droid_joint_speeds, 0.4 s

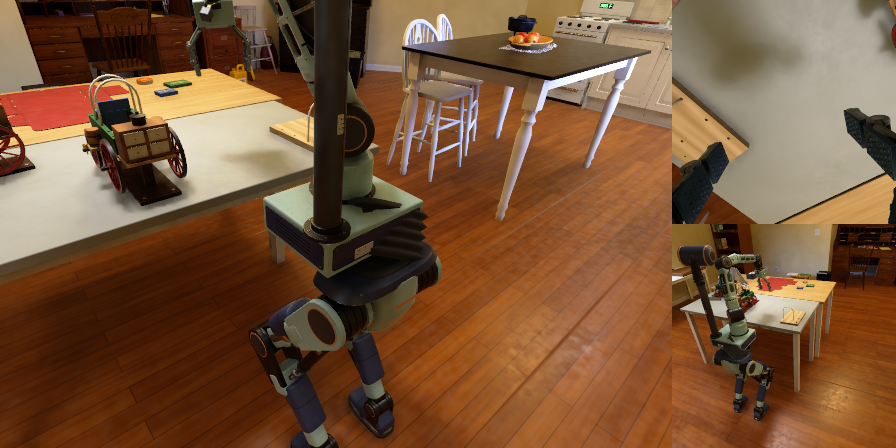R joints -55 23 -65 91 15 70 13, 526 13 1065, 14 -13 -98, 39 92 -6, 122. Torso joints 271. Base. Camera -563 545 1320, 63 -56 -54, -65 -76 3

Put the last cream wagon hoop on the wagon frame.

[0.64, -0.05, 0.11, 0.04, 0.11, 0.04, -0.93, 0.12, -0.001, 0.000, 0.000, 0.000]
